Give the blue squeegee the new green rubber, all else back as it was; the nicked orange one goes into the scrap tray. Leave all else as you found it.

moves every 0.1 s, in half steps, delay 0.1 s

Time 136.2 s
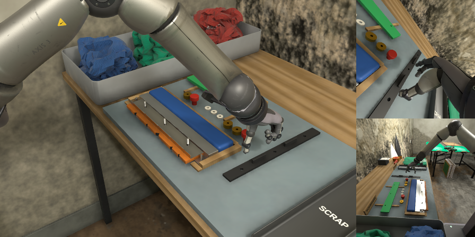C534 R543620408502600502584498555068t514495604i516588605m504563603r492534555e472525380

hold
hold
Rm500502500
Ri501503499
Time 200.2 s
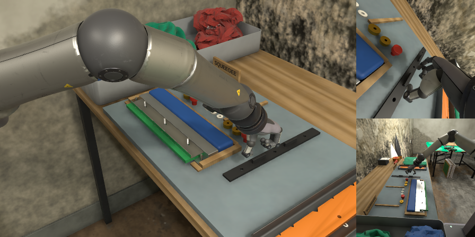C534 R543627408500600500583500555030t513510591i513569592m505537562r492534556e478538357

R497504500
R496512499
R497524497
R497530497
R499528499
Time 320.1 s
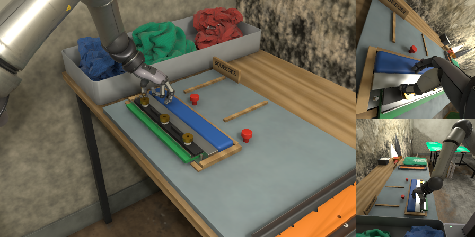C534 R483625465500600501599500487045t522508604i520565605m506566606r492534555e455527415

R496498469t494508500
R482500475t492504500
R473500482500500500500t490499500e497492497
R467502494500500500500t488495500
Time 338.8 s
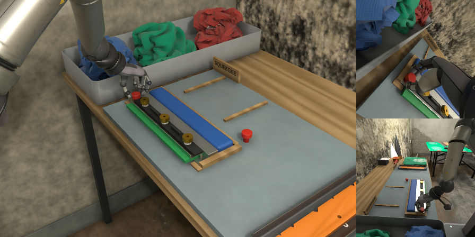C534 R466625476503600502584497554027t511519604i520558605m503559605r492536547e452523415

R507472493i499503500m502502500r500499505
R521470484r500499505
R546478466
R570488450499500501500i500501500e536490448
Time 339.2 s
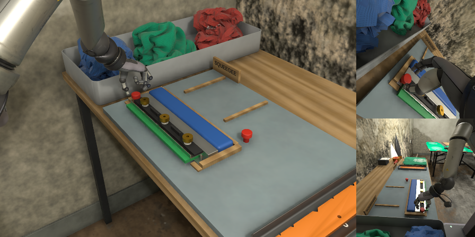C534 R467621475503600502584497554037t512514604i520563605m505563605r492534553e452521412

R592494439r500500501
R604498428
R611498424
R614500421
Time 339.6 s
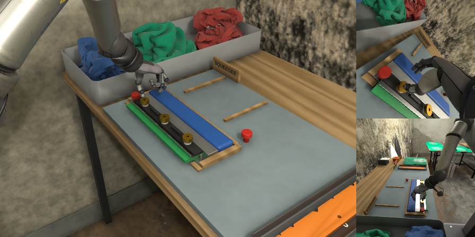C534 R481620466502600502584497554037t512514604i520564605m505564605r492534555e458519403

R614500421499500501500
R616500420
R616500420
R617498421
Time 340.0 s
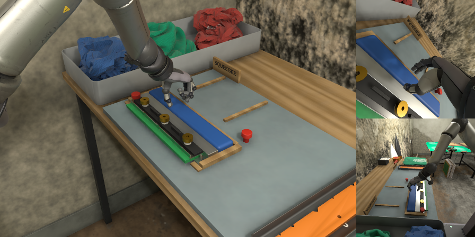C534 R499620453501600502584498554037t512514604i520564605m505564605r492534555e465520392

R616498422e514506480
R614498424e504506504
R610498425497500500500e498508528
R603498430e497516544
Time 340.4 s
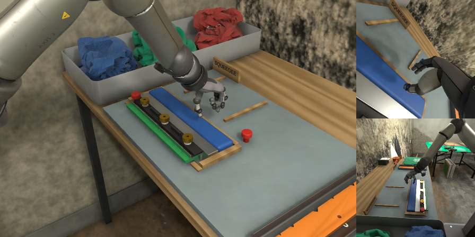C534 R519620440501600501584499555037t512514604i520564605m505564605r492534555e468521387

R591496440e500522544
R574496452e505524535
R553500465e509522520
R533504477
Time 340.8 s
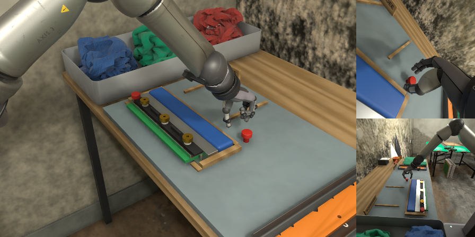C534 R535620430500600500584500555037t512514604i520564605m505564605r492534555e468524394

R518504487
hold
hold
R497498500500500500500
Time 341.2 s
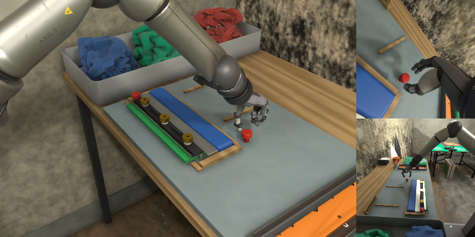C534 R539621427500600500584500555037t512514604i520564605m505564605r492534555e469527395

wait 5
R497496503
hold
hold
hold
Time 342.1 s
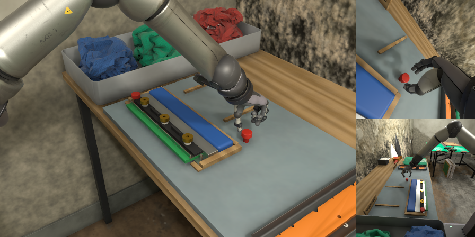C534 R539621427500600500584500555037t512514604i520564605m505564605r492534555e469527395

R497506503
R497514506
R499526507
R499530504t500504500i500496500m500497500
R499526504i500495500m500496500
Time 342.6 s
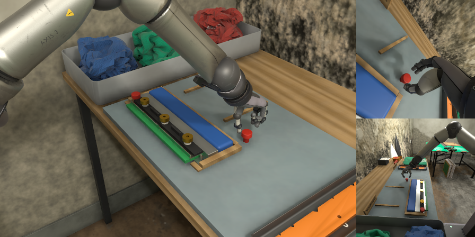C534 R539623427500600500584500555037t512514604i520564605m505564605r492534555e470528395

R499518501t500504500i500495500
R499510501500498500500t500504500i500495500m500496500
Ri500495500m500496500
Rt500503500i500495500m500496500
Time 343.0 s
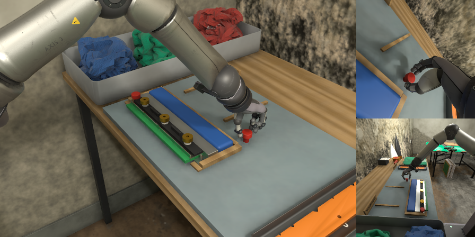C534 R539627428500600500584500555028t512518604i520559605m505560605r492534555e472531394

R497498500t500503500i500495500m500496500
Ri500495500m500496500
Rt500498501i500500499m500496501
Ri500501499m500496500
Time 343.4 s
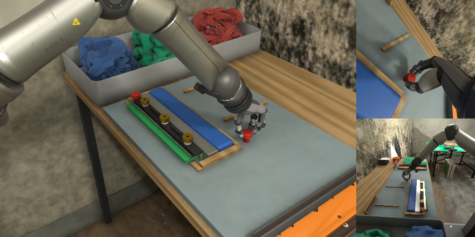C534 R539627428500600500583500555022t512520604i520554606m505555605r492534555e472531394

Rt501504499i500497499m500500499
R496490502t501512497i499494499m500499498r500500498
R496482502t501511498
R499466501t500507499r500500497
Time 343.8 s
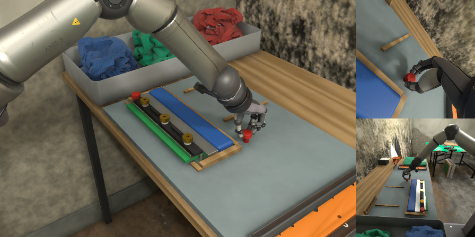C534 R539627428500600500583500555021t513520604i520553605m505554605r492534555e472531394

R499458501t501507499m500497500
R499464501t501509498i499494498m500496499r500500498
Rt501510498r500500498
Rt501511498i499493499m500496499r500500498
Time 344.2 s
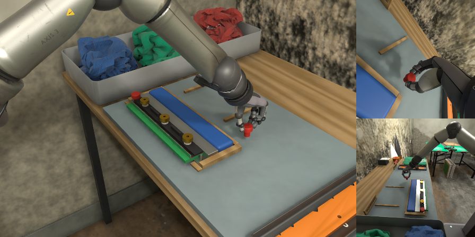C534 R539622428500600500583500555020t512521604i520553605m505554605r492534552e469528397

Rr500500498
R497498500t501511497i499493498r500500498
Rt501511497i499492497m500495498r500501498
R491494497t502512497r500501498
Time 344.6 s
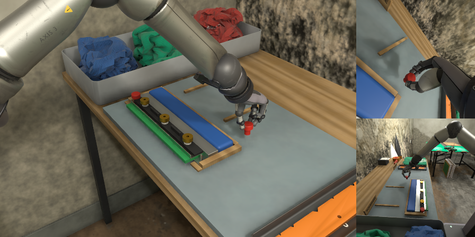C534 R539621428500600500583500555019t512521605i520553606m505554605r492534550e468527397

R483488492
R467486480t502513497r500501499
R448488467r500501499
R427494455m499495498e511466355
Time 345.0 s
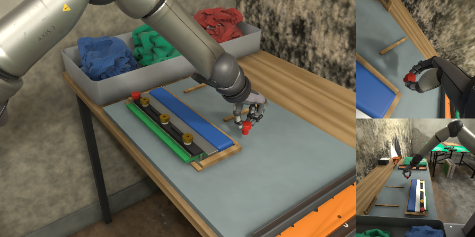C534 R537619426500600500583500555019t512521604i520552605m506553605r492535548e468525395

R413496447
R404496444500500500500t502514496i499492498
R404496447t502515496
R411498454
